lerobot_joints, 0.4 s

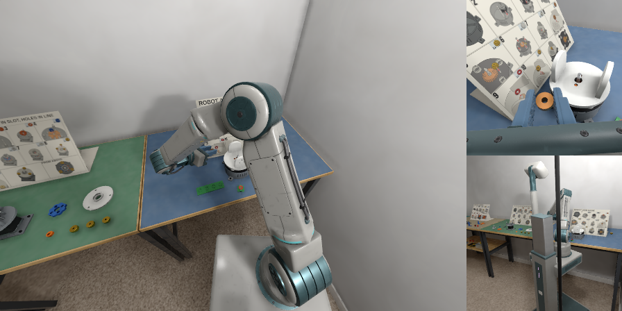R joints -26 34 39 111 100 -90 143, 474 266 153, 69 -56 -46, -63 -78 0, 25. Torso joints 484. Base. Head 2 48. Camera 2 153 644, 67 2 -74, 4 -100 0
{"j1.pos": -25.9, "j2.pos": 34.4, "j3.pos": 39.0, "j4.pos": 111.5, "j5.pos": 100.3, "j6.pos": -89.9, "j7.pos": 143.1, "grip.pos": 23, "t1.pos": 484.0, "forward.pos": 0.0, "left.pos": 0.0, "turn_left.pos": 0.0, "pan.pos": 2.0, "tilt.pos": 48.0}

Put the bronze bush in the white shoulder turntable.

{"j1.pos": -15.2, "j2.pos": 28.5, "j3.pos": 37.2, "j4.pos": 115.2, "j5.pos": 108.8, "j6.pos": -85.1, "j7.pos": 143.1, "grip.pos": 15, "t1.pos": 483.8, "forward.pos": 0.0, "left.pos": 0.0, "turn_left.pos": 0.0, "pan.pos": 2.0, "tilt.pos": 47.8}
